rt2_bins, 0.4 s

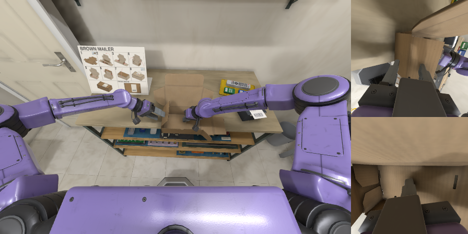R 502 -58 868, 22 43 -88, 11 -90 -41, 0. L 480 90 943, 4 -69 -72, -10 -72 69, 54. Base. Head 0 57. Camera 116 -1 1496, 54 0 -84, 0 -100 0

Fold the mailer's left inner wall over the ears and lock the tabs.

0 128 128 128 128 128 128 254 135 117 121 174 112 132 109 128 128 128 128 128
